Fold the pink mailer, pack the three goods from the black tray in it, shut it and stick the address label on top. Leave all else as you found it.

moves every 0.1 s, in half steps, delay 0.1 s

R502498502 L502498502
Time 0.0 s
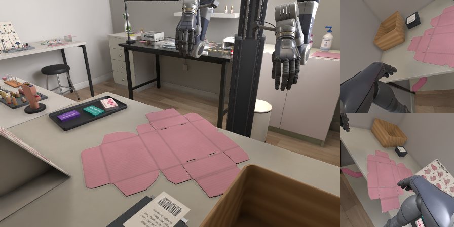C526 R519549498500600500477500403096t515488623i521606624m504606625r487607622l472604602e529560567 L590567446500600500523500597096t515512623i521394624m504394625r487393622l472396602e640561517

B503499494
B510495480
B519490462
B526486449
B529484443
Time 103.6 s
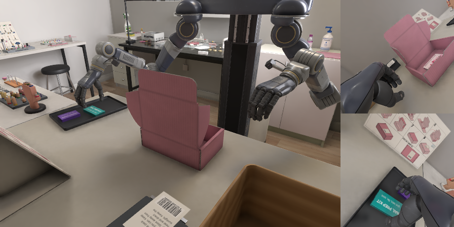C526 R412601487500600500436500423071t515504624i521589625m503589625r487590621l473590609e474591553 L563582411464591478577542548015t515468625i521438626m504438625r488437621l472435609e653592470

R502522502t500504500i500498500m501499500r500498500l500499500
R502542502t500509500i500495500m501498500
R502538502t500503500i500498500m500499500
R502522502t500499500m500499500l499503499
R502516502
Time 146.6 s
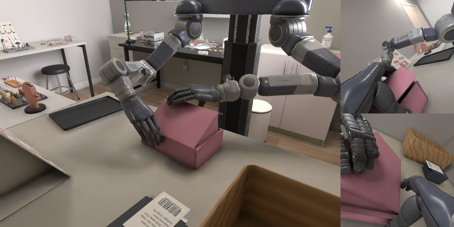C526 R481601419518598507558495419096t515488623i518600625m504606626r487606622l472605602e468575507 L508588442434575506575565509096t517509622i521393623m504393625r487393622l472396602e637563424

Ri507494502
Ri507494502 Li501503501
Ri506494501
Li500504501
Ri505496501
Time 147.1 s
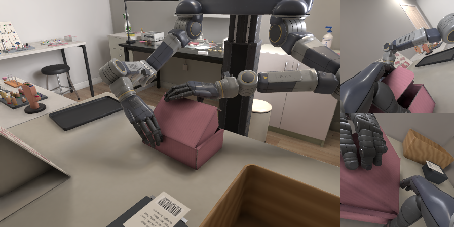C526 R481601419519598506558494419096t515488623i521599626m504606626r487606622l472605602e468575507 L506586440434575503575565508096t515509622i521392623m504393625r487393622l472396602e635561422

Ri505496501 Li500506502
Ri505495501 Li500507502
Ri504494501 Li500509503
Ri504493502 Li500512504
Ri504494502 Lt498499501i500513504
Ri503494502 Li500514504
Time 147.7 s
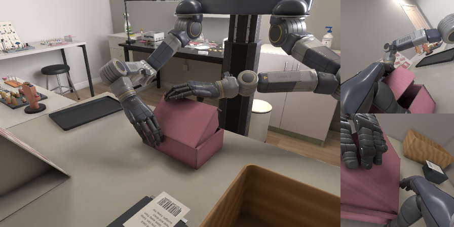C526 R481602419518598506558494419096t515488623i522599626m504606626r487606622l472605602e468575507 L506585440434575503575566508096t515509622i521393624m504393625r487393622l472396602e636562422

R505502507 L504506501499496492500i500515504
R505502509502498500500i503494501 L515510508497486482500
R504502510502500500500 L520512511496478474500t498495501e479476483
Ri503496501 L516512510497476470500e465466471
R501500504 L511512506499478470500e451462469
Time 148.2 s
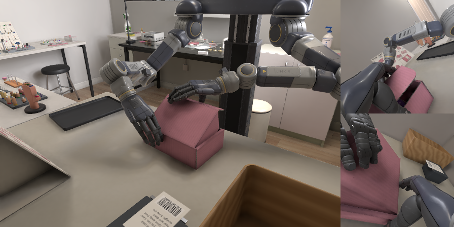C526 R481601420519598507557495418096t515488623i522598626m504606626r487606622l472605602e468576508 L510587442443582495581556518096t515510623i522396625m504393625r487393622l472396602e635561421

L513510504501476469500e445466472
R502500502i502496501 L513510504503476469500e439468475
R502498502 L513510504504476471500i498511502e434470480
Ri501497500 L512508502503480477500
Ri501498500 L507504503t500499500
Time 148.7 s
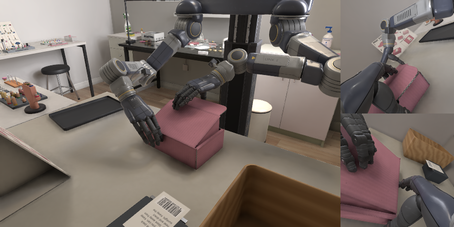C526 R481601420519598507558495418096t515488623i522598626m504606626r487606622l472605602e468575507 L514589443467593487586536537096t514508623i522400626m504393625r487393622l472396602e621554415

Ri501499500 L503502504501498494500
Ri500499500 L502502502i499508502
L502502500499500496500t501500500i499508502
hold
Ri500499500 Li499507501
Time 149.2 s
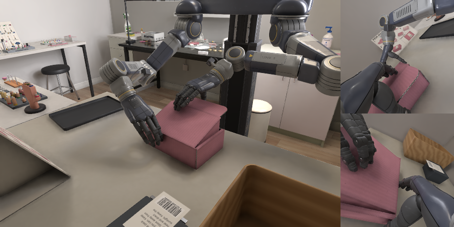C526 R481601420519598507558495419096t515488623i522598626m504606626r487606622l472605602e468575507 L515589443470594487586533539096t515508623i521401626m504393625r487393622l472396602e618553414

Ri500498501 Li499506501
hold
Ri500497501 Li499505501
hold
Ri500498500
L502502502
Ri500499500 L501502506502490498500i499504500
Ri499500500 L500502512502480498500
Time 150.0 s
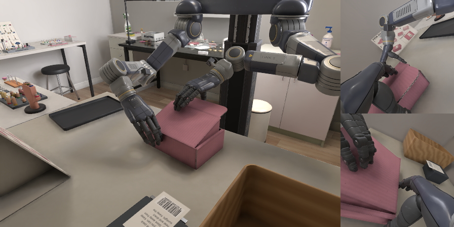C526 R481601420519598507558495419096t515488623i521596626m504606626r487606622l472605602e468575507 L515589443470594486586533539096t516509623i521401626m504393625r487393622l472396602e618553414

L498502514500474498500
Ri500503500 L497500517500474498500t500500501i500503501
Ri501508498 L498500512500482500500t500503500
Ri501508498 L501500508500492500500t500504500i500503501
hold
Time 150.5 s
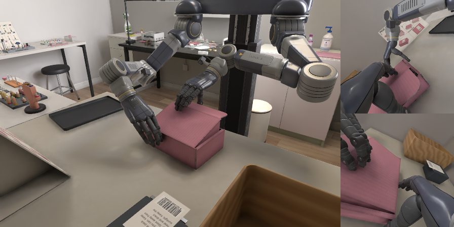C526 R481601420519598507558495419096t515488623i521600626m504606626r487606622l472605602e468575507 L514590446474595481577532556095t515509623i520404626m504393625r487393622l472396602e605558416

Ri500505498 Li501503501
Ri500503499
hold
L500500502i501501500
L498500502
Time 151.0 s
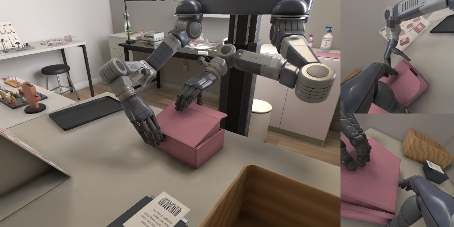C526 R481601420519598507558495419096t515488623i521604625m504606626r487606622l472605602e468575507 L514590446474595481576532556096t515512623i520404627m504393625r487393622l472396602e604559416

Li501499499
Li500499500
Li500499500
Li500496499
Li500493498
Li500492498
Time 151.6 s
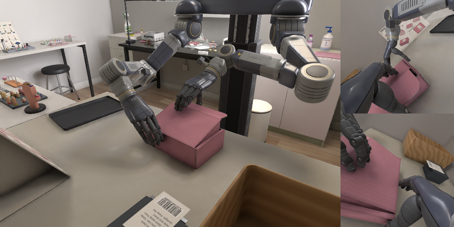C526 R481601420519598507558495419096t515488623i521606624m504606626r487606622l472605602e468575507 L514590446474595481576532556096t515512623i521403627m504393625r487393622l472396602e604559416

hold
hold
hold
hold
hold
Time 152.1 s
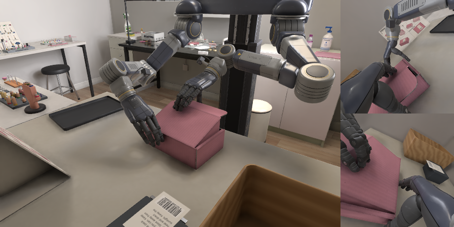C526 R481601420519598507558495419096t515488623i521606624m504606626r487606622l472605602e468575507 L514590446474595481576532556096t515512623i521394624m504393625r487393622l472396602e604559416

hold
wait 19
R503498508498504500500 L507496493505506491500e515476490
R506496513498508500500 L512492484511514482500e530462485
R506496511500506500500 L513488482513516480500e533466489
L512488484511516482500
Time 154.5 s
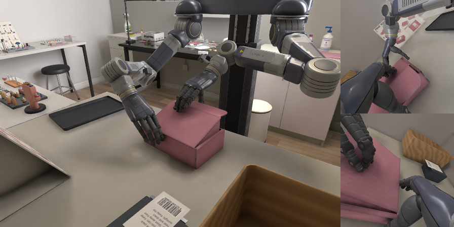C526 R481601421519598506555494417096t515488623i521606624m504606626r487606622l472605602e468577509 L516589444482598488582522552096t515512623i521394624m504393625r487393622l472396602e607554415

L500492488506520497500
R505500503 L491496491502522512500
L489500496501522520500
L490502498502524524500
R505500503i502500500 L490502500504526524500t498496501
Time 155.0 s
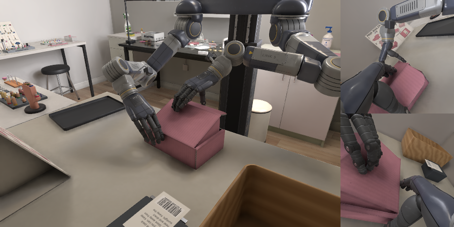C526 R482601422519598506555495416096t515488623i520606624m504606626r487606622l472605602e468578510 L514588442475597496590525536096t517516622i521394624m504393625r487393622l472396602e618553415

L490498498506526523500
R503502504 L487498496505528521500t497494502e541484504
Ri503500500 L487498496503528520500t496493502
R503504504 L487496494501528522500
Ri504500500 L487496492499526522500t495492502
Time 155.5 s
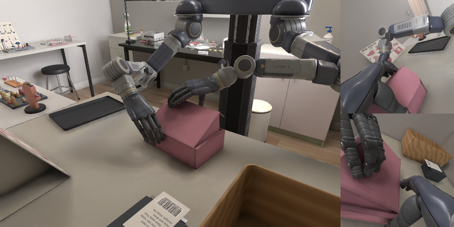C526 R482601422519598506554494416096t515488623i520606624m504606626r487606622l472605602e468578510 L510587442457590509590542514096t517515622i521394624m504393625r487393622l472396602e630553417

R503504504 L491498493498516514500t495492502
hold
hold
Lt496495501
Lt496495501
hold
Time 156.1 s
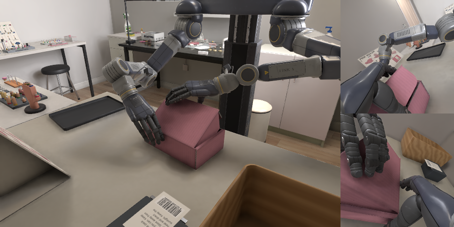C526 R482601421519598506554494416096t515488623i521605624m504606626r487606622l472605602e468578510 L509586440450586513587550506096t515511623i521394624m504393625r487393622l472396602e632546416

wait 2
Lt496497500
hold
Ri503501500 L498500502
R505504505 L491498495492500499500t497497500i501501500
R505504507500500502500 L484498488482498499500t497496501
R505504505 L481498483481494495500t497496501
R505506503 L479502483484492490500t497497500
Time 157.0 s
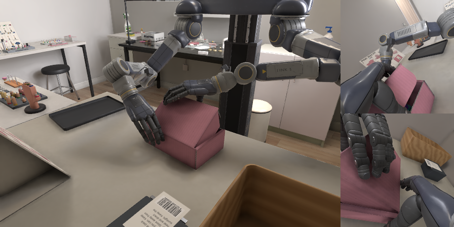C526 R482602422519598505553494416096t515488623i521607624m504606626r487606622l472605602e468579511 L506586438450587505587550503096t515511623i522394624m504393625r487393622l472396602e631549416

R505506503i503498501 L482508487491494481500i500501501
R505506503 L486512490496496472500t498497500
R503506504 L491512493499494470500
R503506504i502497501 L493514495501494469500i500504501
Ri502497501 L493516495501494467500i500507502
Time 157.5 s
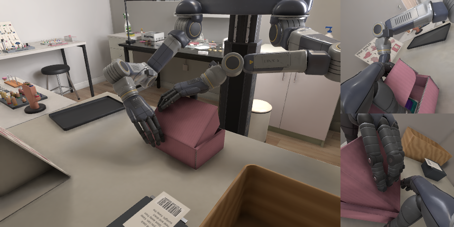C526 R481603422519598505553494416096t515488623i522607624m504606626r487606622l472605602e469579511 L503588434469595498595531507096t516510623i521389622m504393625r487393622l472396602e620542413

L494518499501494467500t496497501i500510504
R502502502i502497501e500498500 L501518506501496467500i501512505m501501501e445456498
R502502500 L508516511501498469500i501511504e454462501
L507516509503500477500t496496500i501513504m501503501e470480501
L505514505i501513504
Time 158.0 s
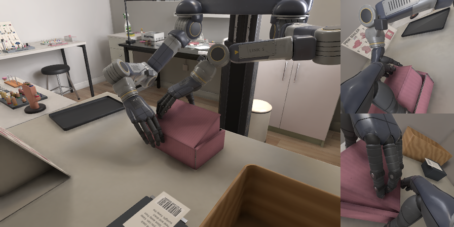C526 R481603422519598505553494416096t515488623i522606624m504606626r487606622l472605602e469579511 L503590435492600499599508512096t517513622i521389622m503391624r487393622l472396602e607531411

L505514503501502492500i501514504m502505501
Ri501498501 Lt495494501m502505502
R503500504 Li501514504
Li501516504m502506502
Lt494494501i501517505
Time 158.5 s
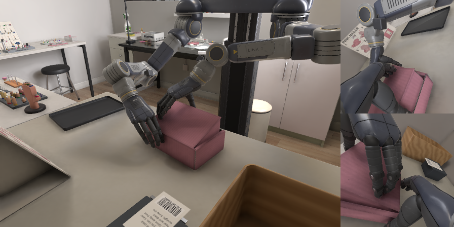C526 R481603422519598505553494416096t515488623i521606624m504606626r487606622l472605602e469578511 L503591435493600499599507513096t517512622i521392623m504392625r487393622l472396602e606530411

Lt493494501
Lm501506502
hold
Li500514503m501506501
Lt493494501
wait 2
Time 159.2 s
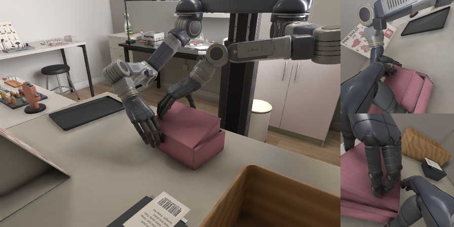C526 R481603422519598505553494416096t515488623i521606624m504606626r487606622l472605602e469578511 L503591435493600499599507513096t516513622i521395624m504393626r487393622l472396602e606530411

Lt493494500
hold
Lt494494500m501506500
Lt494494501
Lt495494501m501507501
Lt497494501
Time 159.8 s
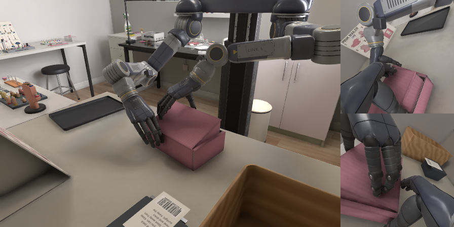C526 R481603422519598505553494416096t515488623i521606624m504606626r487606622l472605602e469578511 L503591435493600499599507513096t514513622i521396624m504394625r487393622l472396602e606530411

Lt498494501i501513503m501505501
hold
hold
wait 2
Li500513503
hold
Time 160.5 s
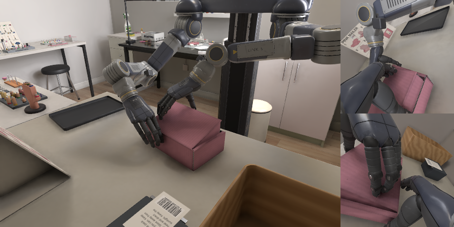C526 R481603422519598505553494416096t515488623i521605624m504606626r487606622l472605602e469578511 L503591435493600499599507513096t517512622i521396624m504394625r487393622l472396602e606530411

hold
Lm500504501
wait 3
Ri502499501
hold
R502500502 L504510501499500494500t497489504m500506501r500503500l500502501
R495496497502500500500 L512512502498492498500t498491503i500517502m500513500r500512500l500509505
R487488492502504500500 L520514501499482504500t498491502i500515501m500512500l500508504
R472460502i501501500 L518518501499482506500t499496501m500512500r500511500l500507503
R459434523498502500500i499503499 L514520502499486504500i500511500m500512500r500512500l500510503
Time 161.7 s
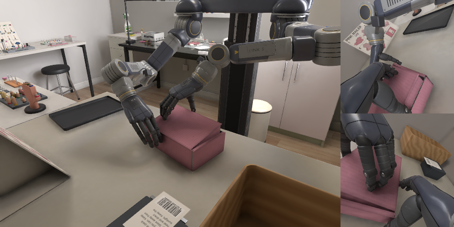C526 R480602421519598506552495415096t515488623i523603625m504606626r487606622l472605602e468576510 L505592435490600498598510519088t516507624i521405626m504404625r487403622l472402606e608532411

R454434542498510500500 L509524503500492500500i500512500m500512500r500512500l500513502
R457450551500520500500 L507528503i500512500m500512500r500512500l500512501e496510501
R460466557502528500500 L505524503i500511500m500512500r500512500
R460476559502532500500 L505514503i500510500m500512500r500505500l499502499
R462480558500534500500 L507490503501500496500i500505500m500512500r500505500l499503500
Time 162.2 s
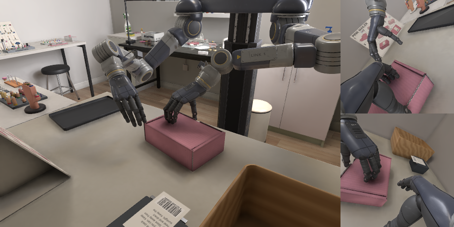C526 R468588431520598503539495408096t515488623i522606624m504606626r487606622l472605602e463575518 L506595435486599496596514526079t516509624i521417625m504413625r487420622l473421610e609536411

R468480557500532502500e498516553 L508466499501498496500i500505500m500512500r500503500
R502490542501512508500 L515460465497490505500i500504500m500505500l500503500
R544502522502488514500 L528474431492482513500t500492502m499500500
R564508508503478518500 L535484412489478518500t500477502i499511498m500503499e566514506
R568510506503478518500 L534486406489476518500t500494500i500501500m500501500
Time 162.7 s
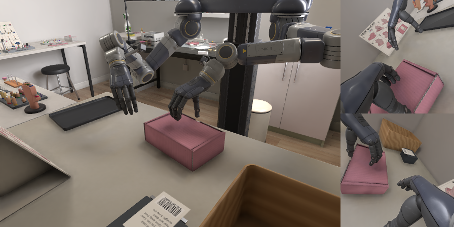C526 R465585444514599500524496403096t515488623i522606624m504606626r487606622l472605602e464580528 L509589427484598493593518532065t515506625i521426626m504426625r487426622l472424609e616534412

R564510510503478518500 L531486410489476518500t500494498
R560510511503478518500 L531486410489476518500t500499498
R538506508502486512500 L531486410489478518500t500492499i500498500e547536517
R515502504 L531488410489478518500t500487500e539536518
L531488410489476518500t500490500i500504500m500502500e533542519
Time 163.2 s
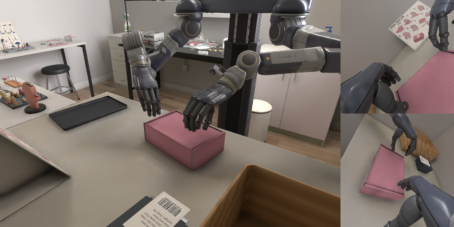C526 R480587446498600503542504409096t515488623i522606624m504606626r487606622l472605602e466582527 L517585400470593477579537549050t515492624i521427626m504427625r487426622l472424609e632542415

L531486410489476518500t501479497i499511498m500506499e525548520
L529486413489476518500t500496500i500499500m500499500e519552521
L527488413489476518500m500498500e507554521
L500506419483484521500e483574523
L469528430479492521500
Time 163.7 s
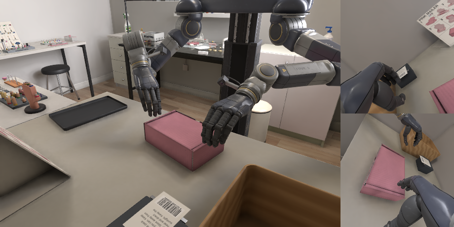C526 R481587445498600503542504409096t515488623i522606624m504606626r487606622l472605602e466582527 L525581374462584460558555560033t516477624i521429625m504428625r487426622l472424609e638555421

L448540437477498522500
L444544442477500520500
L460536464484500513500
L479522485491500507500
L491508493493500505500
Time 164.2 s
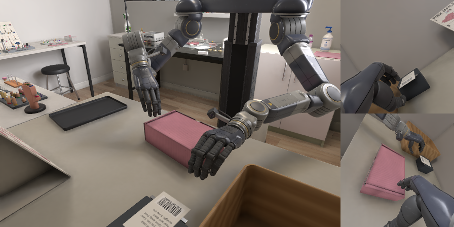C526 R480588445498600503542504409096t515488623i522606624m504606626r487606622l472605602e466582527 L513590357450567445545574550038t515480624i521427625m504427625r487426622l472424609e622580431

L493504493495500505500
L491504491495500505500e474520514
L489506492497500505500
L489502492495500505500
L491502491495500505500
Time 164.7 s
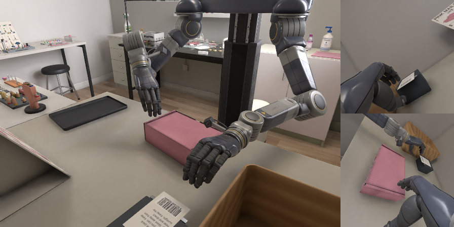C526 R480587445498600503542504409096t515488623i522606624m504606626r487606622l472605602e466582527 L511592354448563442542578546038t515480624i521427625m504427625r487426622l472424609e615587436

L491506491497500505500
L488494490495500505500
L490496489495500505500
L497514494
L502520502
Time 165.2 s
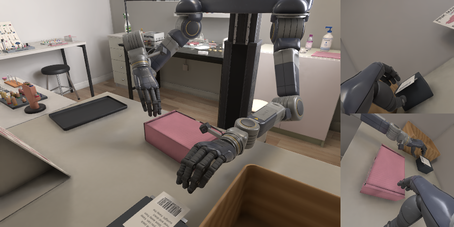C526 R480587445498600503542504409096t515488623i522606624m504606626r487606622l472605602e466582527 L507592350445557440539582542038t515480624i521427625m504427625r487426622l472424609e601593445

hold
L506494499
hold
hold
hold
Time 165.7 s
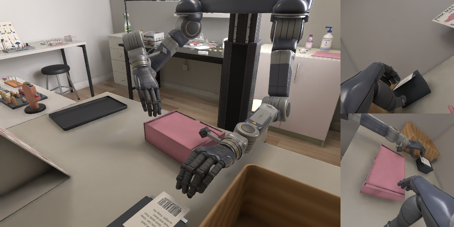C526 R480587446498600503542504409096t515488623i522606624m504606626r487606622l472605602e466582527 L507595350445557439538582542038t515480624i521427625m504427625r487426622l472424609e596595450

L502494502
L504492501
L504494499
hold
hold
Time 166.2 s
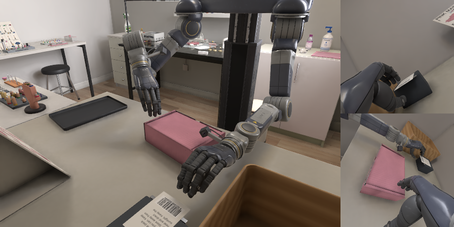C526 R480587446498600503542504409096t515488623i522606624m504606626r487606622l472605602e466582527 L507595350445557439538582542038t515480624i521427625m504427625r487426622l472424609e597595449

hold
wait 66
L485498480t500496500i500503500m500503500r500504500l500503500
L465498459500498498500t500495500i500505500m500504500r500505500l500505500
L460500464t500495500i500505500m500504500r500505500
L469498472500500500500t500495500i500505500m500504500r500506500l500505500
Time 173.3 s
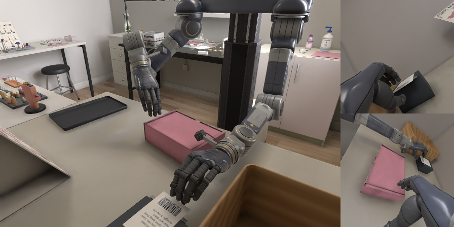C526 R480587446498600503542504409096t515488623i522606624m504606626r487606622l472605602e466582527 L502595344445557439539582543031t515476624i521430625m504430625r487430622l472428609e589592448

L486494486t500496500i500505500m500504500r500505500l500505500
Lt500496500i500505500m500504500r500506500l500505500
L504496501t499496500i500505500m500504500r500506500l500505500
L502496500t499496500i500505500m500504500r500506500l500506500
Lt500496500i500505500m500504500r500506500l500506500
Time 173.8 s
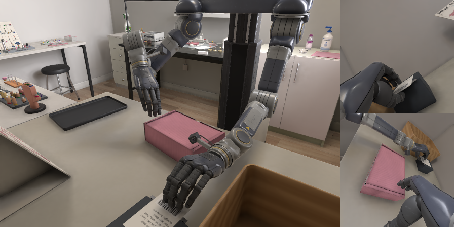C526 R480587446498600503542504409096t515488623i522606624m504606626r487606622l472605602e466582527 L499594341445557439539582543018t515470624i521437625m504435625r487438622l472435609e582588446

L502496502t500495500i500505500m500505500r500506500l500506500
L502496502t500495500i500505500m500505500r500506500l500506500
Lt500495500i500506500m500505500r500506500l500506500
L502496500t500495500i500506500m500505500l500505500
L502494500t500495500i500505500m500505500
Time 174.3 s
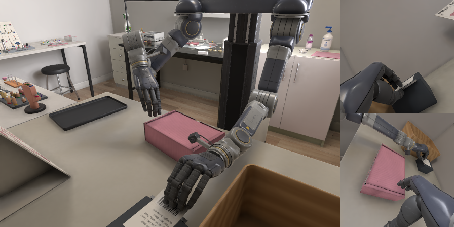C526 R480587446498600503542504409096t515488623i522606624m504606626r487606622l472605602e466582527 L499594341445557439539582543004t515463625i521445626m504443625r487447622l472445610e581587446

L502482502t500495500m500505500
L505472503t500500499i500501499m500505500
L505468503t500494498i499505498m500500499r500505499l500504500e520498485
L505466505t501489496i499507498m500500499r500503499e524494482
L505464505t502483494i499508497m500501498e536490472
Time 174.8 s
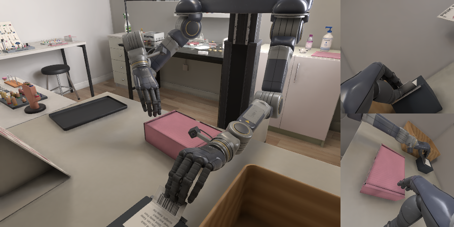C526 R480587445498600503542504409096t515488623i522606624m504606626r487606622l472605602e466582527 L499589341445557439539582543000t515461624i521449625m504448625r487450622l472448610e585587443

L505464505t502486495r501502499e548484456
L505466505i500509496e557472447
L505472505r500501500e553466449
L505476507e542466459
L506464525
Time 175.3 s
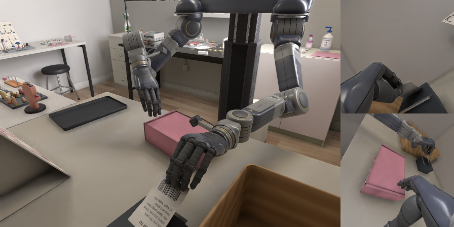C526 R480587446498600503542504409096t515488623i522606624m504606626r487606622l472605602e466582527 L500580341445557439538582543000t515459624i522449625m504446625r488453621l472450609e599582432

L508458551500502500500
L510472577500504500500
L508488594500504500500
L507494600500504500500e537516515
L507496600500504500500e533518517
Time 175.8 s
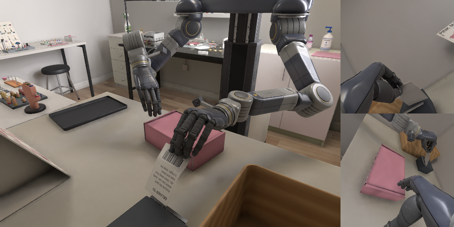C526 R480587446498600503542504409096t515488623i522606624m504606626r487606622l472605602e466582527 L502574360444557440539582542000t515459624i522449625m504446625r487452621l472450609e613578427

L507496600500504500500
L508494602500504500500i498508497m501504498r500501500
L507494600500504500500e514524526
L507494600500504500500e512522526
L507494600500504500500e507524529
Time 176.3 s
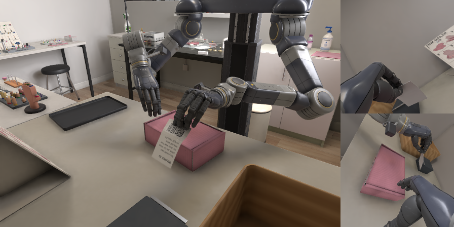C526 R480587446498600503542504409096t515488623i522606624m504606626r487606622l472605602e466582527 L504573387442557442540582541000t515459624i521449626m505446625r487453621l472450609e620584434

L507494600500504500500e503526532
L507494600e499528533
L509496598500504498500e497526533
L509496598e495526533
L509494596500504500500e491524534
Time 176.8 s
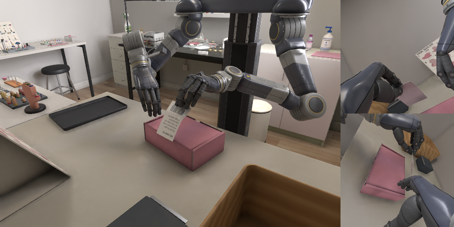C526 R480587446498600503542504409096t515488623i522606624m504606626r487606622l472605602e466582527 L506571415440558444542582539000t515459624i521449626m505446625r487453621l472450609e621592444

L506496566e493516521
Le497504507
L501500504
hold
hold
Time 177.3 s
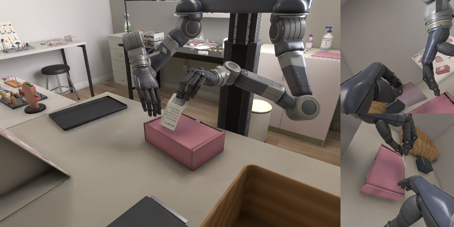C526 R480587445498600503542504409096t515488623i522606624m504606626r487606622l472605602e466582527 L507571426440558445543582539000t515459624i521449626m505446625r487453621l472451609e620595449

hold
hold
L500502502
hold
hold
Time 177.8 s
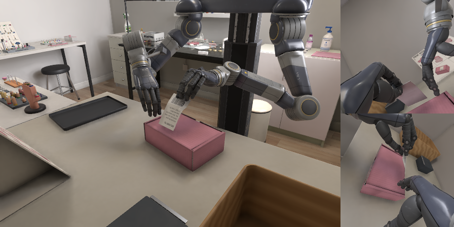C526 R480587446498600503542504409096t515488623i522606624m504606626r487606622l472605602e466582527 L507571426440558445543582539000t515459624i521449626m505446625r487453621l472451609e620595449

hold
hold
Lt502489496r500501500
hold
hold
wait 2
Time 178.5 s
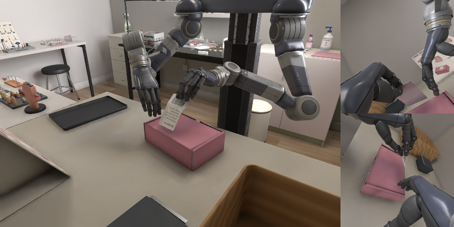C526 R480587446498600503542504409096t515488623i522606624m504606626r487606622l472605602e466582527 L507571426440558445543582539000t515459624i521449626m505446624r487454621l472451609e620595449

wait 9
Lt503489496m500505498
hold
hold
hold
hold
